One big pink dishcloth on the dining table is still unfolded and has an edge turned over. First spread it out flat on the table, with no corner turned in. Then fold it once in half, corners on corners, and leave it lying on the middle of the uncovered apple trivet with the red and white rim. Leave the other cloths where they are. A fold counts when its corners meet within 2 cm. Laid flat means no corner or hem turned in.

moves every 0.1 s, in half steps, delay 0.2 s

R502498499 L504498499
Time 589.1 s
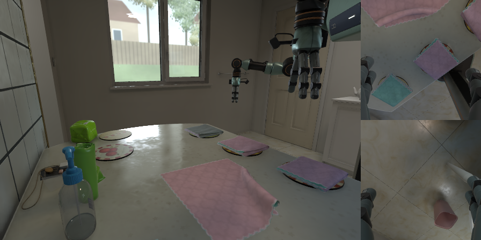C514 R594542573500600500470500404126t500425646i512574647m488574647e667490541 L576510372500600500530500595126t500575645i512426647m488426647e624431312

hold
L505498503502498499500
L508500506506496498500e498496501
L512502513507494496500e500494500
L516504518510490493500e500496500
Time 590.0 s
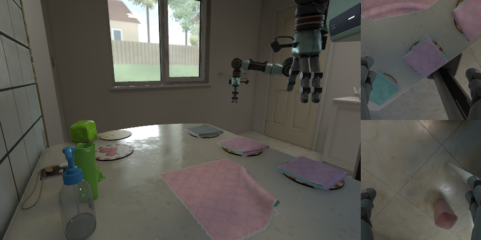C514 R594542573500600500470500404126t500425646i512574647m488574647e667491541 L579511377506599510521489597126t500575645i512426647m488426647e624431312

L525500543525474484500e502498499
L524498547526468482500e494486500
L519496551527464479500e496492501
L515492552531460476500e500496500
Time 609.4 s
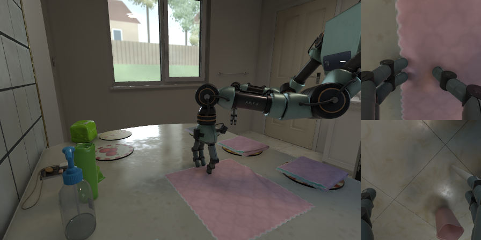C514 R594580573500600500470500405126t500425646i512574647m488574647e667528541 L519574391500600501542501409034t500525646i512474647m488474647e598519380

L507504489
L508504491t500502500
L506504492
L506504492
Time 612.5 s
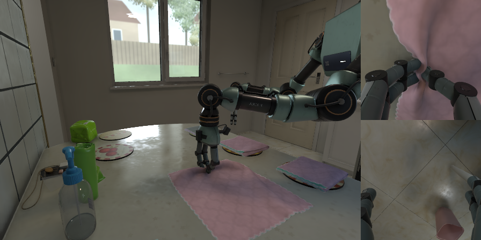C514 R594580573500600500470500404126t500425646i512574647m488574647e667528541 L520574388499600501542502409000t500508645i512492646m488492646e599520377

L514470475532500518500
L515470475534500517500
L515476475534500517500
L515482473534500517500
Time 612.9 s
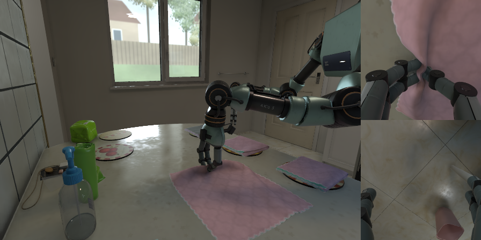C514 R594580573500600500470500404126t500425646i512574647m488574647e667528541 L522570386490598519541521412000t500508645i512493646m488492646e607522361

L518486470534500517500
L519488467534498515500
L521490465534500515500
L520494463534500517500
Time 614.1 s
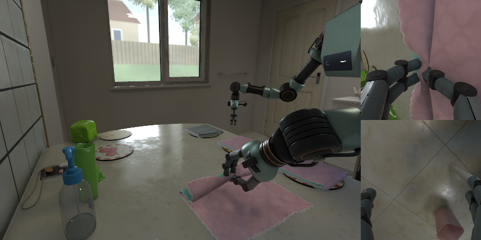C514 R594580573500600500470500404126t500425646i512574647m488574647e667528541 L535566360467569565530572438000t500508645i512492646m488492646e631502321

L536504439
L533504442
L519502465
L507498489
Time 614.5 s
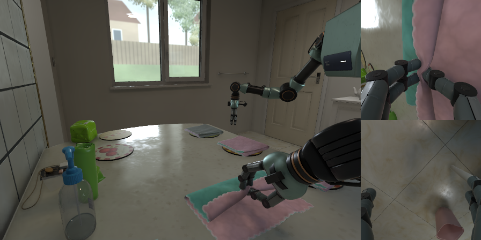C514 R594580573500600500470500404126t500425646i512574647m488574647e667528541 L542567347467569565530572438000t500508645i512492646m488492646e633493316

hold
hold
L504498501
hold
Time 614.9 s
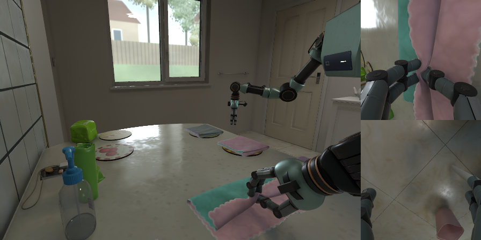C514 R594580573500600500470500405126t500425646i512574647m488574647e667528541 L543567344468569565530572438000t500508645i512492646m488492646e633493316

hold
hold
hold
hold
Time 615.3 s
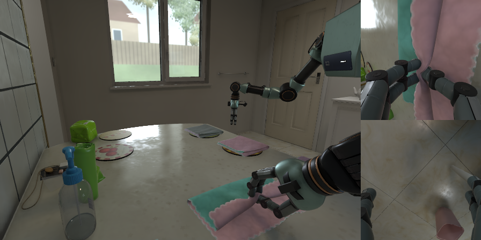C514 R594580573500600500470500404126t500425646i512574647m488574647e667528541 L543568344468569565530572438000t500508645i512492646m488492646e633493316

Lt500502500i500498501m500498501
L507498494t500513501i500488501m500489501
L509496487t500520500i500481500m500481500
L507494489t500515500i500485500m500486500
L505494496t500506500i500493500m500493500
L502492501i500499500m500499500
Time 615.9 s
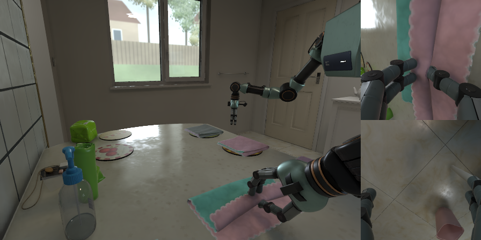C514 R594580573500600500470500404126t500425646i512574647m488574647e667528541 L544568342468569565530572438019t500519646i512483647m488483647e634492315

L502488501t500498500i500501500
L502486501
L502484501t500499500
hold
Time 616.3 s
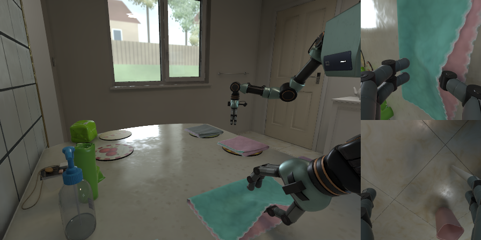C514 R594580573500600500470500404126t500425646i512574647m488574647e667528541 L544566342468569565530572437031t500525646i512476646m488476647e633489314

hold
hold
hold
hold
L504496501
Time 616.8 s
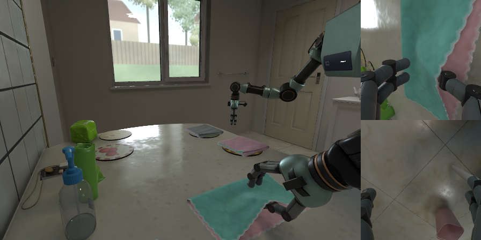C514 R594580573500600500470500404126t500425646i512574647m488574647e667528541 L544565342468569565530572438031t500524646i512477646m488476647e633487314

L505494503
hold
hold
hold
L509494483499500498500t500509500i500492500m500492500
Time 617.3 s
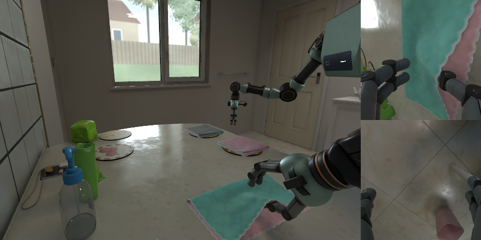C514 R594580573500600500470500404126t500425646i512574647m488574647e667528541 L544564342468569565530572438031t500524646i512477646m488476647e633486313

L519490465500500494500t500517500i500483500m500484500
L525488457501500489500t500523500i500477500m500477500
L525488459501500483500i500482500
L520486461500496471500
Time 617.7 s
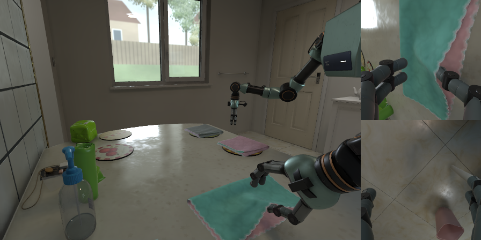C514 R594580573500600500470500404126t500425646i512574647m488574647e667528541 L546564339469570565531572438045t500532646i512470647m488470647e633484313

L516484468498490459500
L511484482494480452500
L506482492491472448500
L502478499487466450500
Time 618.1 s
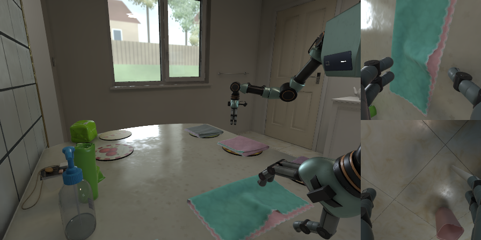C514 R594580573500600500470500405126t500425646i512574647m488574647e667528541 L550561330484576563551561440079t500548646i512453647m488453647e630486314

L500478506484460453500
L498484513479456458500
L493490519479454464500
L492496521478452469500
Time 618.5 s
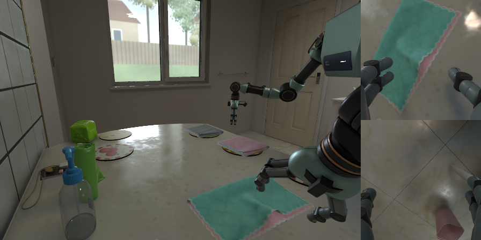C514 R594580573500600500470500404126t500425646i512574647m488574647e667528541 L550558329496584554579536450079t500549646i512452647m488452647e627486315

L492502523477450471500
L492506523477446478500
L492506521475444485500
L496506520476444490500
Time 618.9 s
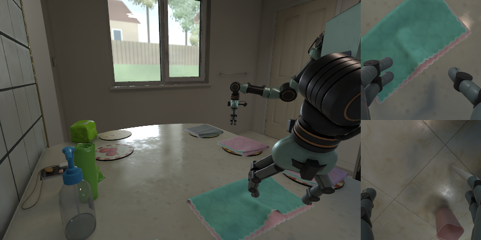C514 R594580573500600500470500404126t500425646i512574647m488574647e667528540 L549558333502592539597508478079t500549646i512452647m488452647e626488316

L496508522477442494500
L494508523479440498500
L494506521481444499500
L497502511487464500500
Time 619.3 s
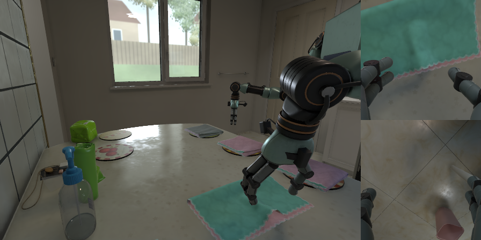C514 R594580573500600500470500404126t500425646i512574647m488574647e667528541 L546560338496598520597499525079t500549646i512452647m488452647e627490317

hold
L502498501
hold
hold
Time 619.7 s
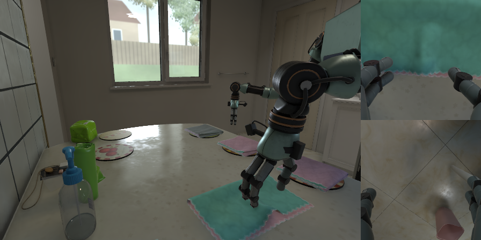C514 R594580573500600500470500404126t500425646i512574647m488574647e667528541 L545561339493599511589502545079t500549646i512452647m488452647e627492318

hold
Lt500504500i500497500m500497500
Lt500517499i500483499m500483499
Lt500536492i500466494m500463493
Lt500544484i500454485m500458487
Lt500534483i500465485m500463483
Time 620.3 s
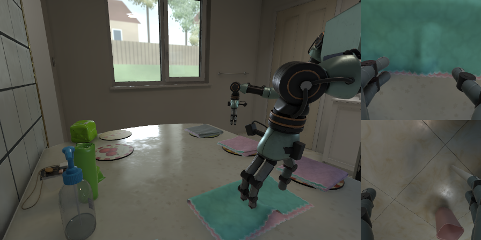C514 R594580573500600500470500404126t500425646i512574647m488574647e667528541 L545561339493599511589501545114t500566644i512436646m488435646e627492318

Lt500520487i500478487m500478487
Lt500509493
Lt500504496
Lt500502497i500498498
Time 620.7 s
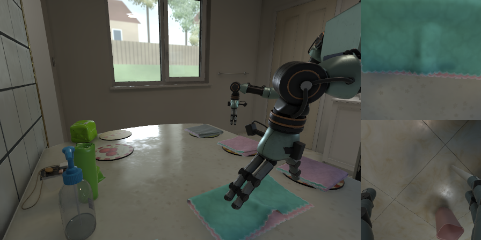C514 R594580573500600500470500404126t500425646i512574647m488574647e667528541 L545561339493599511589501545126t500600628i512399630m488399630e627492318

L502512501
L503538503501498502500t500501499
L504558507
L502564508
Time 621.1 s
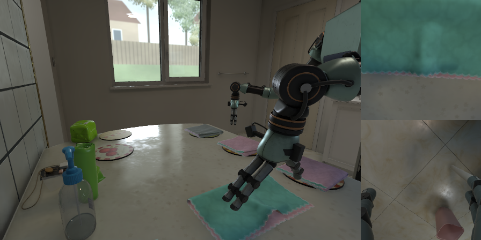C514 R594580573500600500470500404126t500425646i512574647m488574647e667528541 L545565340492599511589502545126t500602626i512398629m488398629e627496319

L502552506
L502532501
L502520499
L502512501501498502500
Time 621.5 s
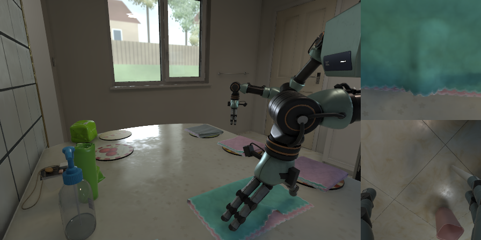C514 R594580573500600500470500404126t500425646i512574647m488574647e667528541 L545576341492599512589502545126t500602626i512397628m488398629e628504324

L502508501
L502502499500500500500
hold
hold
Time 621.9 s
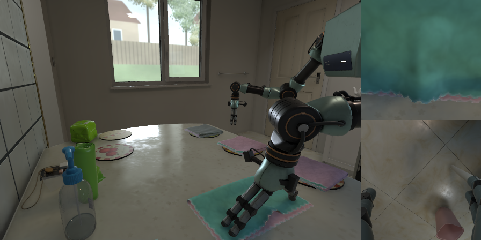C514 R594580573500600500470500405126t500425646i512574647m488574647e667528541 L545578341492599512589502546126t500603625i512397628m488397628e628507326

L499502502t500499501
L480504518500498500500t500496503i500502502m500503502
L459504537t500494505i500504504m500505504
L448504549501496502500t500493506i500505504m500506505
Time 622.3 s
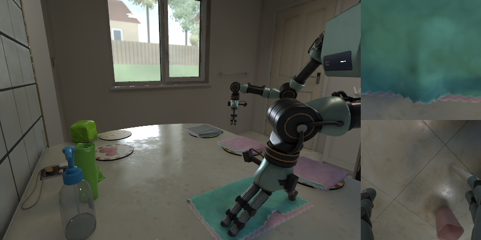C514 R594580573500600500470500404126t500425646i512574647m488574647e667528541 L544578342492599512589502546126t500603625i512398629m488397628e627509328

L446504551
L448506549501496502500i500504502
L450506548501496502500t500494504
L450506548501496502500
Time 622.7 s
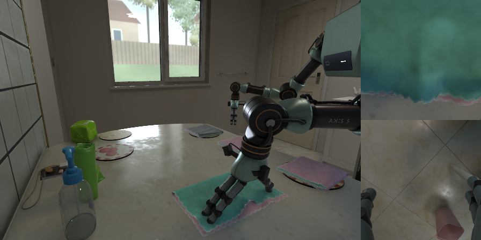C514 R594580573500600500470500404126t500425646i512574647m488574647e667528540 L534578351491599512588502548126t500601627i512401632m488399630e620515338

L450506548502496501500t500496504i500501501
L450506550503494503500t500497503i500499500m500503502
L450506550503494503500t500498502
L450506550503496503500t500498501i500499499m500502501
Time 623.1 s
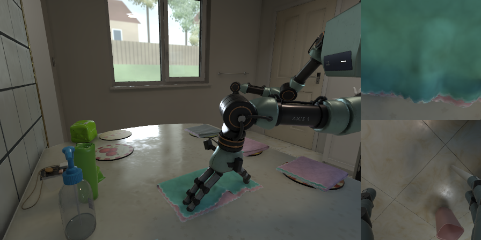C514 R594580573500600500470500405126t500425646i512574647m488574647e667528540 L523578360490599513586502551126t500600628i512402632m488399630e609518351

L450506550504496505500
L452504550506496507500t500498501
L452504550506496507500
L453506552506494507500t500498502m500501501
